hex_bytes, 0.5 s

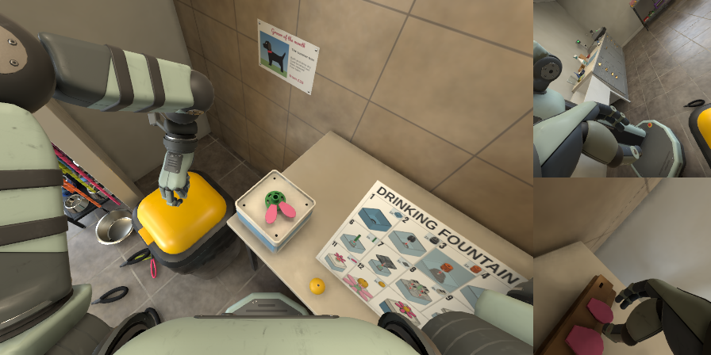R 713 644 33, 0 100 1, 61 1 -79, 34, tips 13 16 104, 20 63 105, 5 62 105, -8 34 55. L -201 470 264, 0 100 1, 28 -1 96, 34, tips 12 -16 105, 20 -63 105, 6 -63 105, -9 -34 55. Base. Head 0 57. Camera 701, 0 84 54, 100 0 0

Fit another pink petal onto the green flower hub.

7C784A8C67FF7FC7E494C800800800800800800800800800800800800800800800800800800940800800800800800800800800800800800800800800800800800
